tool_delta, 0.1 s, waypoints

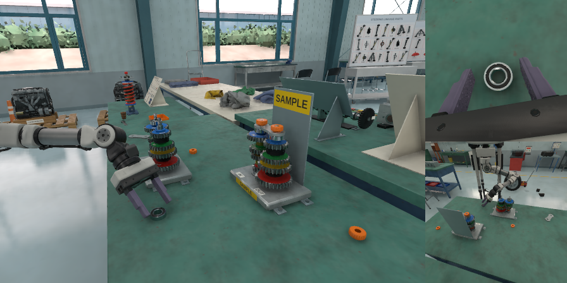R -155 357 511, 58 70 -43, -60 0 -80, 62. Base. Camera 389, -1 35 94, 100 3 0

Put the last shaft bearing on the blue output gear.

R491499510500500500500 B500500500
